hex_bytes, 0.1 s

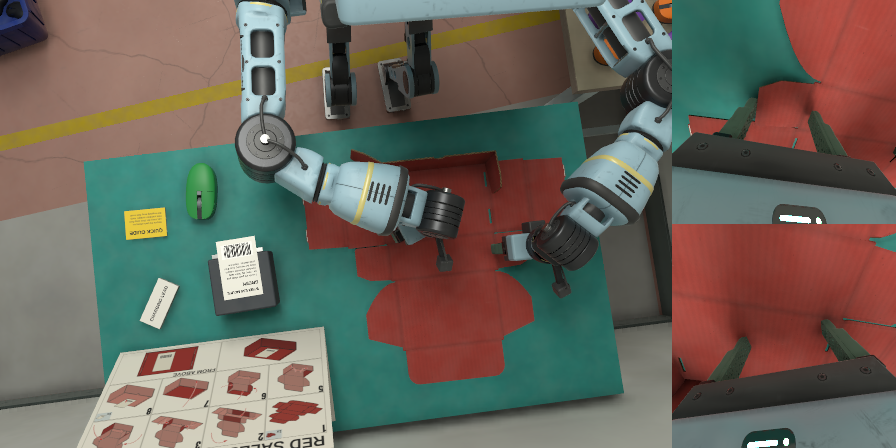R 185 1054 68, 1 100 -1, -88 0 -48, 99. L 380 1044 22, -5 100 -1, -99 -5 -11, 72. Base. Camera 1869, 1 100 7, 100 -1 0

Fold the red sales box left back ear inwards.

80080080080080080017480983679A8008008005CD800800800
